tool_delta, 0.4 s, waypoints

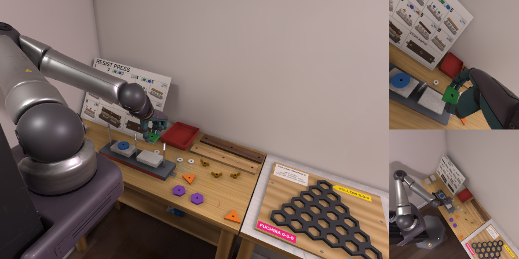R -112 545 753, 1 100 0, 43 -1 90, 36, tips 15 21 125, 24 72 125, 7 72 125, -10 42 58, -22 41 52. Base. Camera 700, 5 56 83, 100 -8 0

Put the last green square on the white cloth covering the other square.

R511499586500500499486t501507499i500497499m500497499r500500500l500500500 B500500501
